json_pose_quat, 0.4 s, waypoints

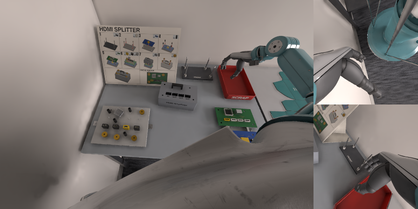R 391 -570 976, 1 11 -99, 100 -9 0, 58, tips 15 11 124, 21 85 126, 4 82 125. L -22 257 595, -71 0 -70, -70 3 71, 96, tips 15 12 123, 21 -106 124, 4 -106 125. Base. Head -26 57. Camera 106 -30 1430, 49 -23 -84, -43 -90 0
{"right": {"position": [0.391, -0.570, 0.976], "rotation": [0.037, -0.736, -0.675, -0.039], "gripper": 0.058, "thumb": [0.015, 0.011, 0.124], "index": [0.021, 0.085, 0.126], "middle": [0.004, 0.082, 0.125]}, "left": {"position": [-0.022, 0.257, 0.595], "rotation": [0.277, 0.644, -0.661, -0.268], "gripper": 0.096, "thumb": [0.015, 0.012, 0.123], "index": [0.021, -0.106, 0.124], "middle": [0.004, -0.106, 0.125]}, "base": [0.000, 0.000, 0.000], "head": [-0.445, 1.001]}

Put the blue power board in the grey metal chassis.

{"right": {"position": [0.285, -0.570, 0.982], "rotation": [0.027, -0.811, -0.584, -0.024], "gripper": 0.039, "thumb": [0.015, 0.020, 0.124], "index": [0.021, 0.074, 0.126], "middle": [0.004, 0.072, 0.125]}, "left": {"position": [-0.022, 0.257, 0.596]}, "head": [-0.443, 1.001]}
